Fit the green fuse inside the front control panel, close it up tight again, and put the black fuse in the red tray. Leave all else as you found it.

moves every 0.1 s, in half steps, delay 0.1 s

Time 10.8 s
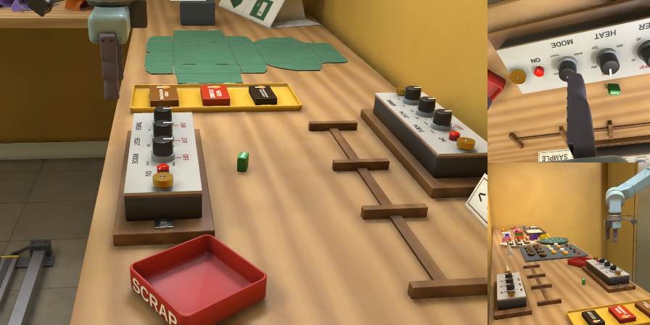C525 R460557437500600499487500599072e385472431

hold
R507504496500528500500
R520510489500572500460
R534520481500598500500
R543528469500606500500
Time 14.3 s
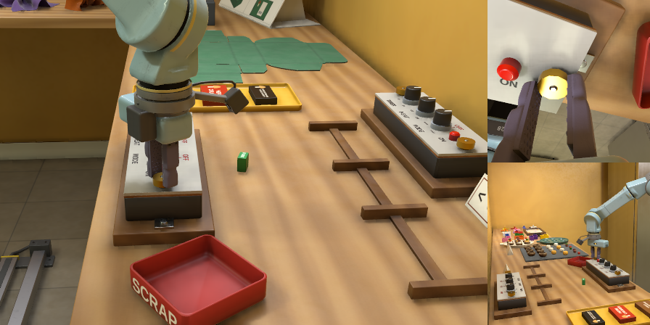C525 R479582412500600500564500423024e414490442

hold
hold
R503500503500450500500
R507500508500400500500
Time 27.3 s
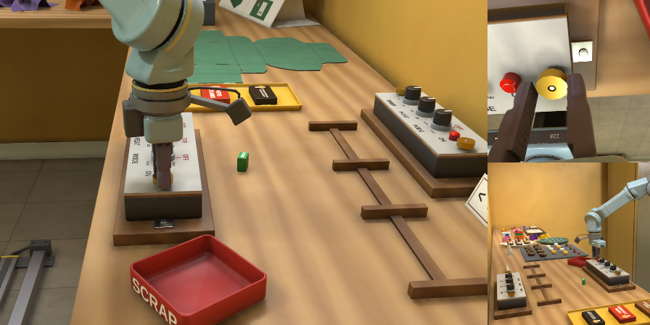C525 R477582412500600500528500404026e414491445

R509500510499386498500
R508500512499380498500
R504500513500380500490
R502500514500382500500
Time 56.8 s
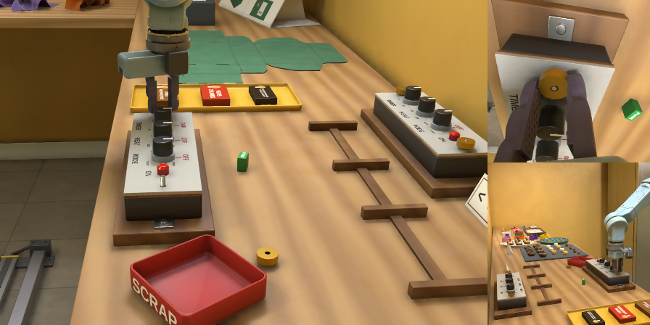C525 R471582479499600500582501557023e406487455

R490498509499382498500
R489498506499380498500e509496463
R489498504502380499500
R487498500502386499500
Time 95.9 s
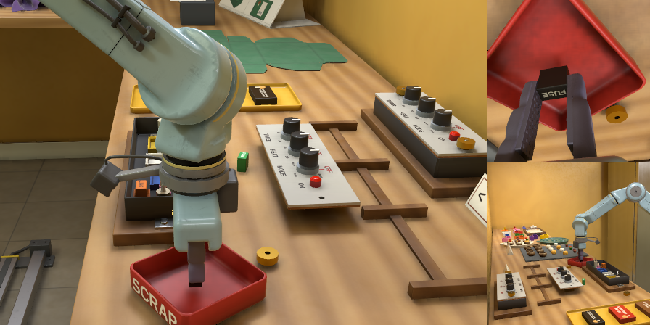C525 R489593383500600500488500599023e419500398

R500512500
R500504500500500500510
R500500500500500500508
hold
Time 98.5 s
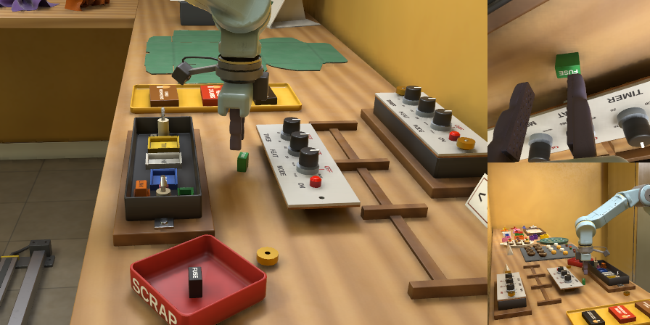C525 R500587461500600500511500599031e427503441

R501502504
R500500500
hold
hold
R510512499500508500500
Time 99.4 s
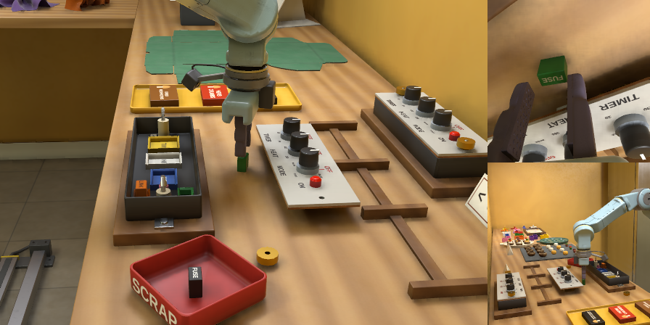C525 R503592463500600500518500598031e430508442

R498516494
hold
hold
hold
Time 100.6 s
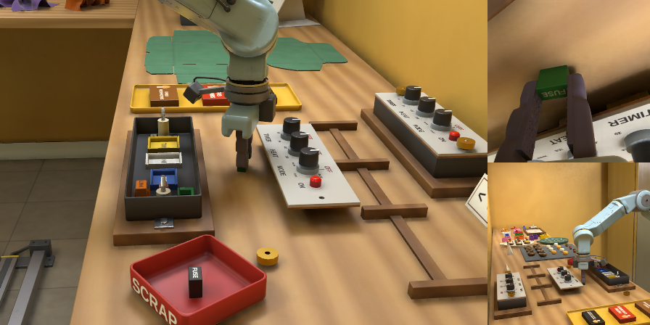C525 R503596462500600500520500598023e432509442

hold
hold
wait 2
R497482499500494500500
R496462495500490500500
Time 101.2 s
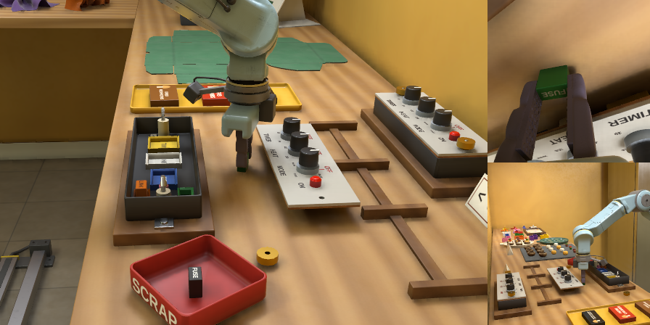C525 R503596462500600500519500598023e432509442

R487440479500488500500
R477428461500486500500
R463438432500486500500
R452460411501486502500
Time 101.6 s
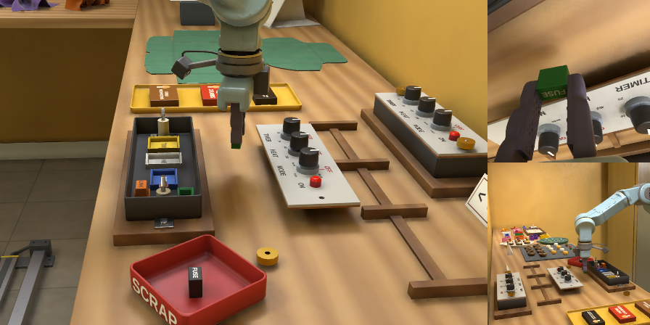C525 R499582456501600500509500600023e426502438

R447482402501484502500
R447496404500484500500
R454508418500486500500
R464510434500486500500
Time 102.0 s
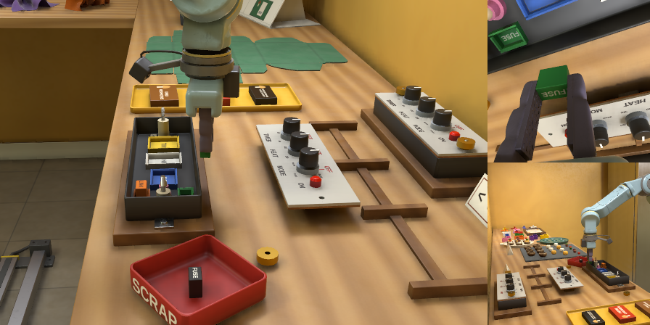C525 R488579435500600500498500600023e417491426

R475508456498486501500
R484504471498486501500
R492502488500492500500
hold
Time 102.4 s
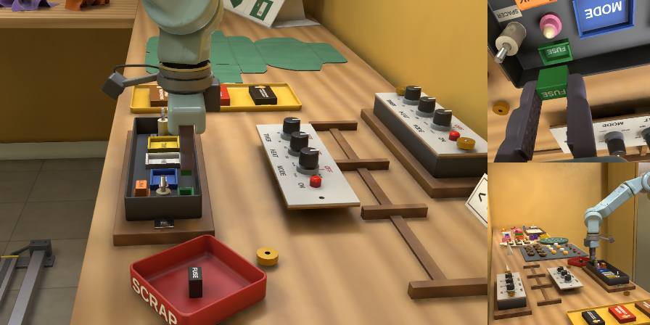C525 R483581427500600500488500599023e413488421

R500500500
hold
hold
R502512499
R504522499
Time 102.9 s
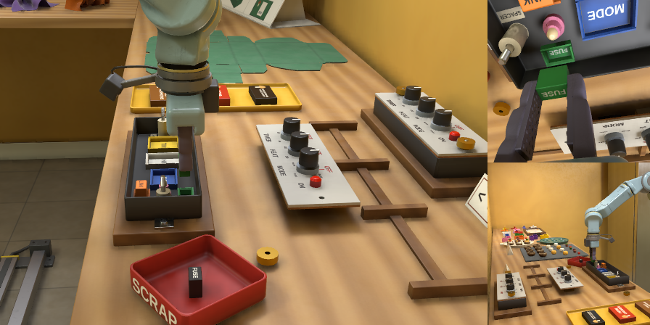C525 R483581426500600500488500599023e412488420

R504528499
R500524500
R500522500
R500520500
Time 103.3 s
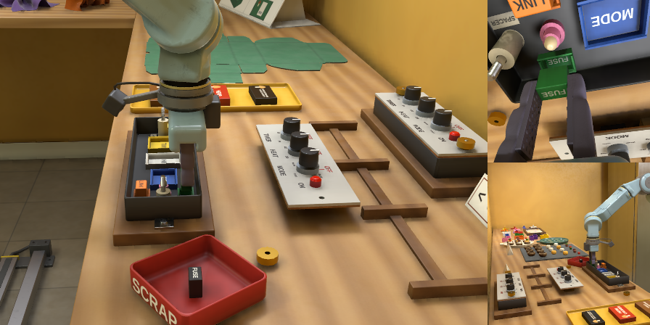C525 R483586426500600500488500599023e415490420

R500516500
R500514500
R500512500
R502510499
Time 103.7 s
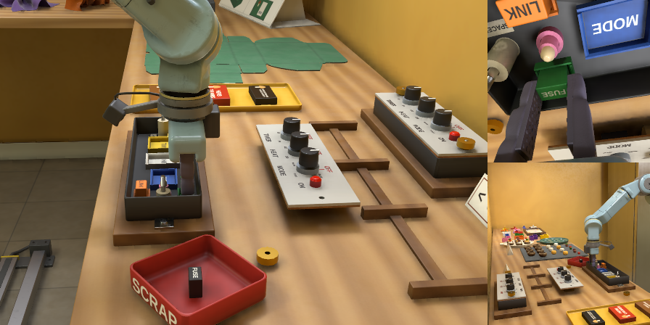C525 R483590426500600500488500599023e416491420

hold
R502502499
hold
hold
R500500500
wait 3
R500500500500500500510
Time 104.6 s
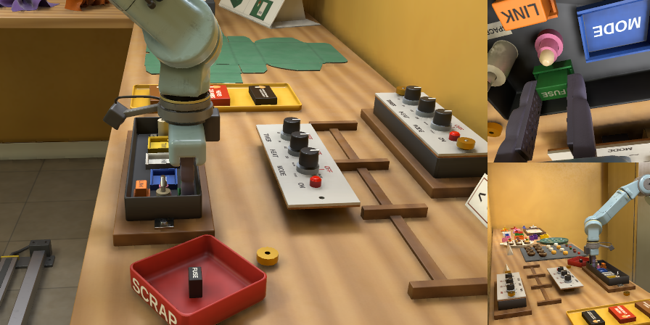C525 R483590426500600500488500599023e417491420

R500500500500500500507
hold
hold
hold
hold
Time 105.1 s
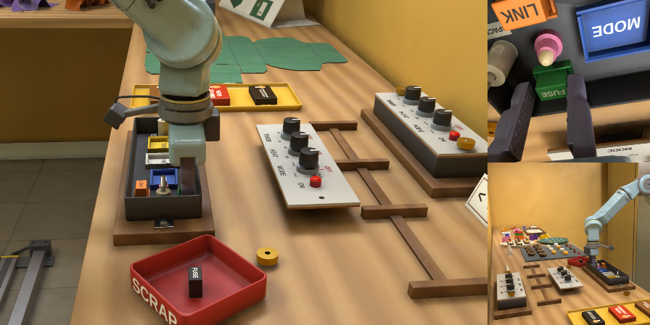C525 R483590427500600500488500599030e417491420

R501500502
R501500504
R499500504
hold
hold
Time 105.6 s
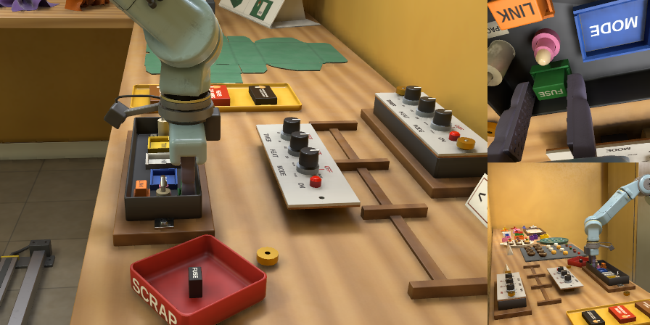C525 R483590427500600500488500599030e417491420

hold
R500484500
R503464501
R512444511
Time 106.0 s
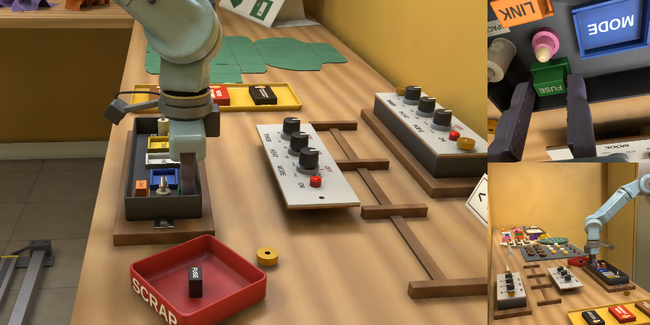C525 R483588427500600500488500599030e416491420

R525436525500500500505
R549446547
R571468563
R586490575
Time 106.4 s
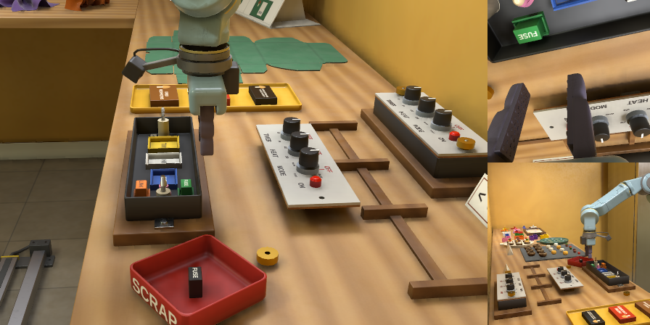C525 R491576435500600500488500599035e415490424

R587500579
R581506574
R575508568
R563506557
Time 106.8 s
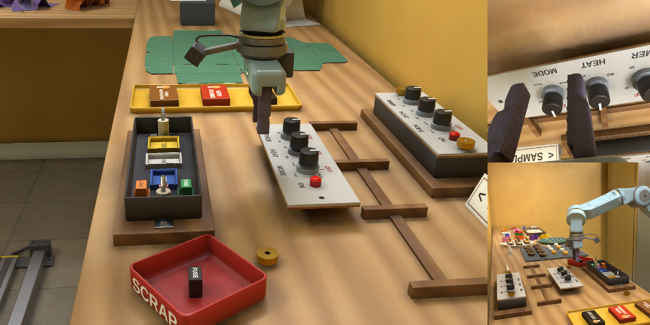C525 R509576451500600500488500599035e429505433

R553504546
R538502532
R526504523
R512500511
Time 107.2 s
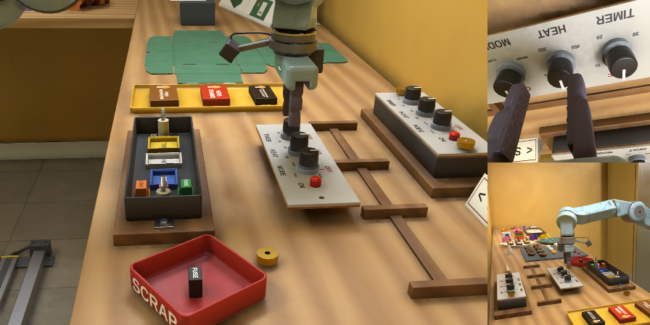C525 R519577460500600500488500599035e439521442

hold
hold
hold
hold
R506508500
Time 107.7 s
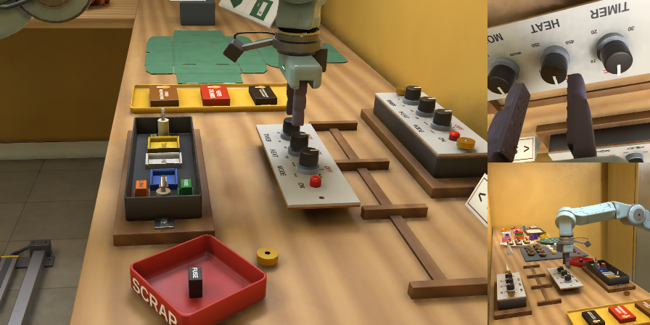C525 R520577461500600500488500599035e440525443

R513518500
R513530502
R509532501500498500500
R504532501
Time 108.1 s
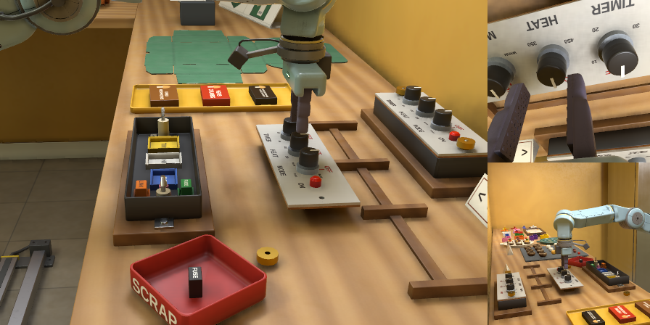C525 R522580461500600500488500599035e442529444

R502528499
R501518496
R502512493
hold
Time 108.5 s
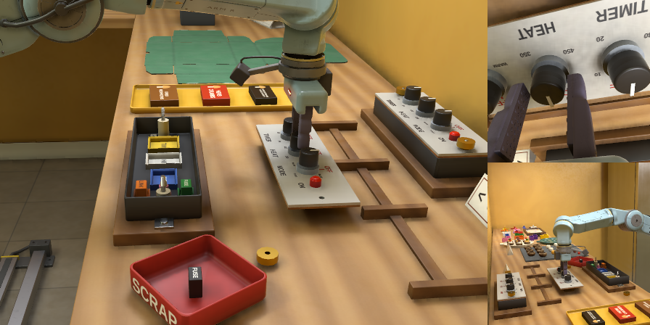C525 R523586461500600500487500599035e443531443

hold
R499502498500500500465
hold
hold
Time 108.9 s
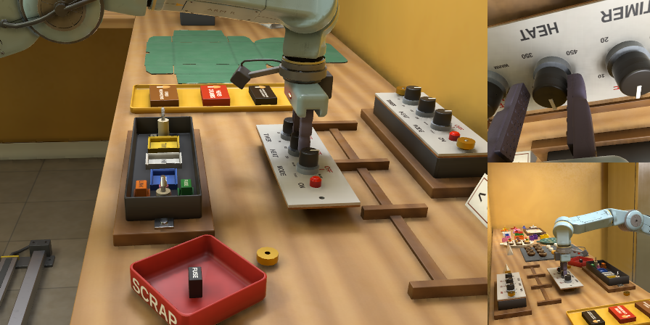C525 R523587461500600500487500599035e443531443

hold
hold
hold
hold
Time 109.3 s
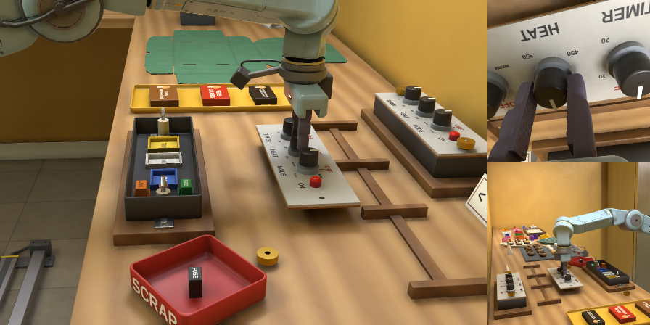C525 R523587460500600500487500599027e443531443

hold
R500496500
R500490500
R500480500
R496468499
R487454500
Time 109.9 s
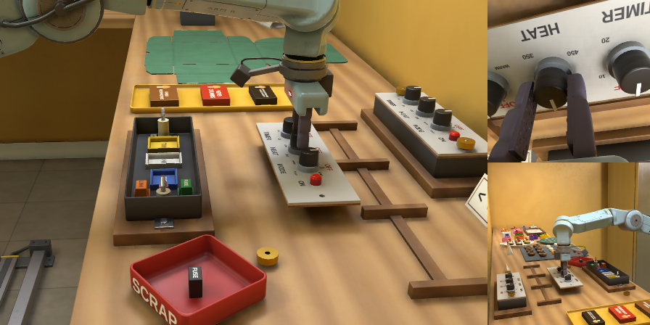C525 R523585460500600500487500599027e443531443

R476440497
R458438495
R441444492
R428456492
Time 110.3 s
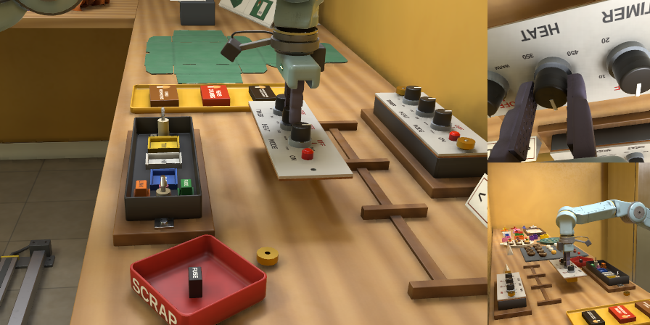C525 R518575460500600500487500599027e438519441

R421468490
R417478489
R415486490
R413494491
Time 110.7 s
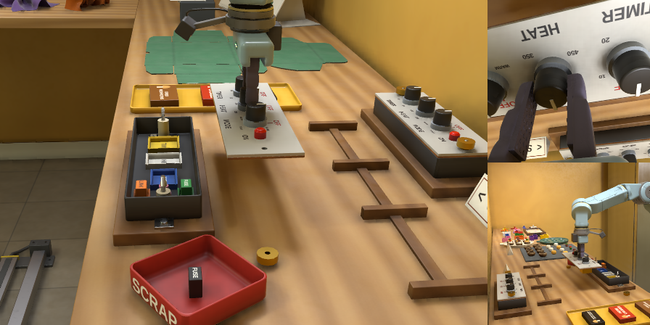C525 R501568458500600501487500599027e423498437

R414500488e439444482
R423506489
R430510491
R444512495498502501500
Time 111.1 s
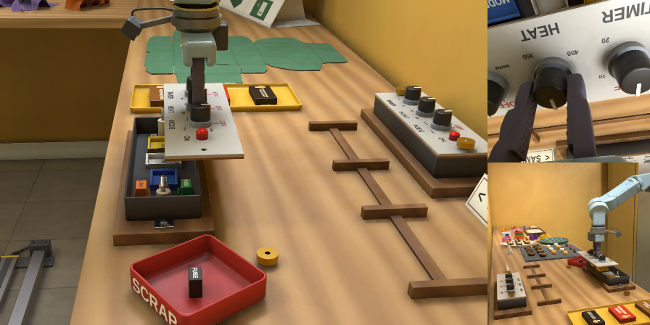C525 R483569455500600501487499599027e410486434

R456514495
R473514496
R484512497
R493506498
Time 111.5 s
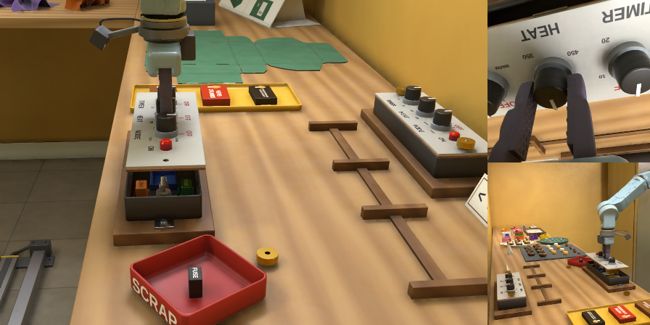C525 R473572454500600500488500599027e404481433

hold
hold
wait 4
R500504500
R500508500
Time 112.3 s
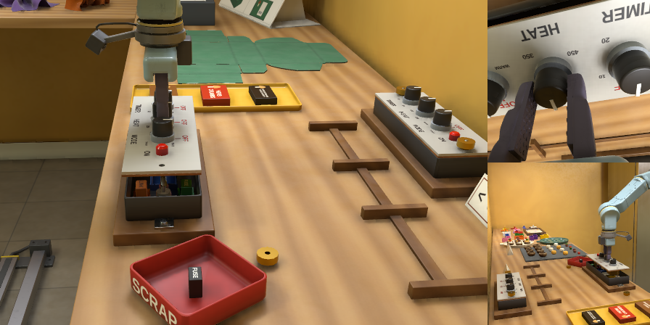C525 R472573454500600500488500599027e404481433

R500512500
R498512501
R500512500
R499510498
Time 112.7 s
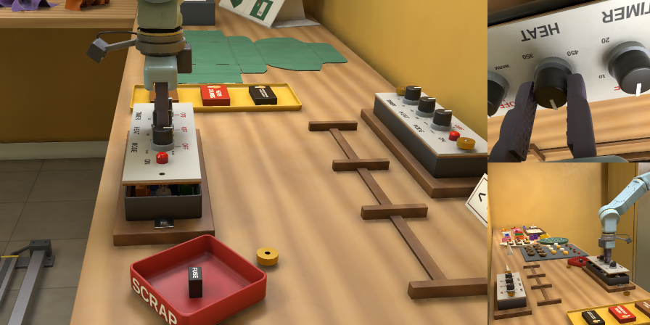C525 R472577454500600500488500599027e405482433

R499510498
R500508500
R500506500
R500506500500498500500
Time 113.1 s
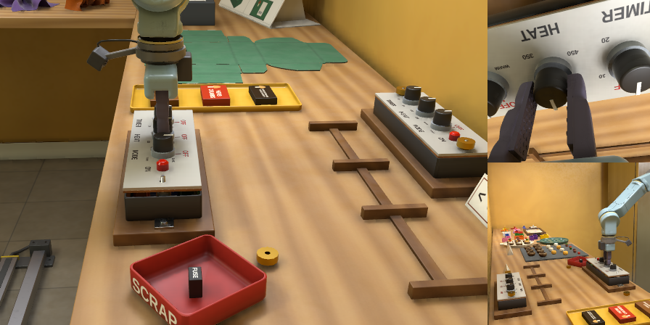C525 R472579454500600500488500599027e406483433

R499504498
R500504500
hold
hold
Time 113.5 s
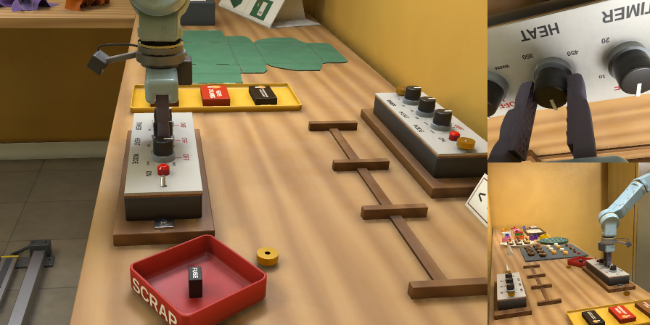C525 R472581454500600500487500599027e407483433

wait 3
R500496500
hold
R500498500
hold
R500500500500500500510
R500500500500500500508
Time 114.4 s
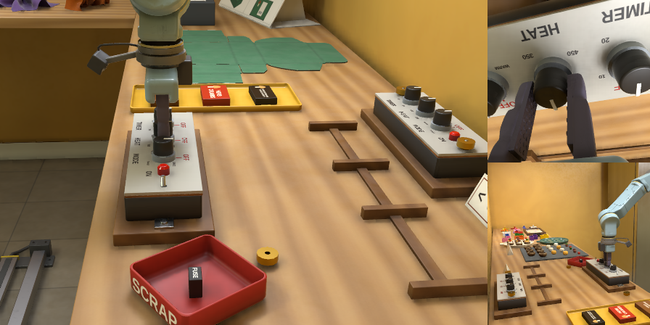C525 R472581454500600500487500599027e407483433

hold
hold
hold
hold
R499484503
